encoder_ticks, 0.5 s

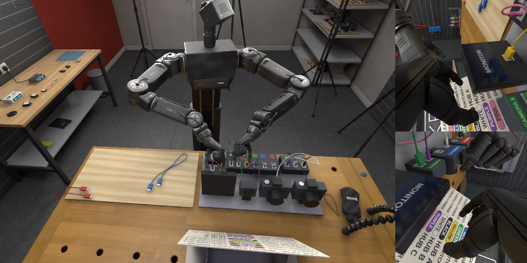R joints 92 35 -103 98 36 -36 3, 648 -56 224, 75 -21 -63, 26 97 -1, 31, tips 12 9 104, 13 69 105, 5 36 62, -8 34 56, -18 33 50. L joints 76 44 -86 101 58 -26 -34, 615 69 201, 75 -7 -66, 0 99 -10, 30, tips 12 -10 105, 13 -69 105, 5 -37 62, -8 -34 55, -18 -33 49. Torso joints 845. Base. Camera 1193 -157 925, -73 5 -68, 10 99 -4
3095,2445,878,3163,2457,1634,2077,31,12,9,104,13,69,105,5,36,62,-8,34,56,-18,33,50,2908,2545,1069,3196,2705,1757,1659,30,12,-10,105,13,-69,105,5,-37,62,-8,-34,55,-18,-33,49,845,0,0,2048

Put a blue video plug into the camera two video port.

3098,2439,877,3163,2459,1627,2077,31,13,10,104,12,69,105,5,36,62,-8,34,55,-18,33,50,2908,2551,1068,3199,2710,1763,1655,30,13,-10,105,13,-69,105,5,-37,62,-8,-34,55,-18,-33,49,845,-38,-98,1956
